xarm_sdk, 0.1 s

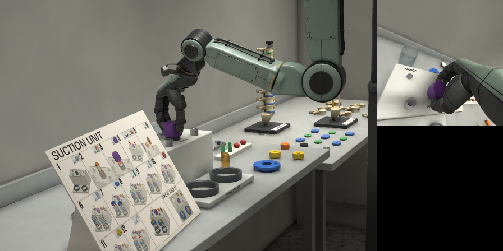R 491 -55 183, -2 0 -100, 80 -60 -2, 53, tips 19 20 149, 32 92 150, 8 92 150, -13 51 67. Base. Camera -186 1564 568, 35 -91 -22, -93 -35 -4
arm.set_servo_cartesian([490.8, -54.6, 183.2, -179.0, 0.6, 53.2])
arm.set_gripper_position(392)
arm.move_thumb(19.5, 19.9, 148.7)
arm.move_index(31.6, 92.1, 150.0)
arm.move_middle(7.7, 92.0, 150.0)
arm.move_ring(-13.4, 51.1, 67.3)
base.move(0.0, 0.0, 0.0)

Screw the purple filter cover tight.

arm.set_servo_cartesian([491.0, -54.6, 184.1, -179.4, 0.0, 67.7])
arm.set_gripper_position(388)
arm.move_thumb(19.4, 20.9, 148.7)
arm.move_index(30.6, 92.1, 150.0)
arm.move_middle(7.7, 92.2, 150.1)
arm.move_ring(-13.4, 49.3, 72.9)
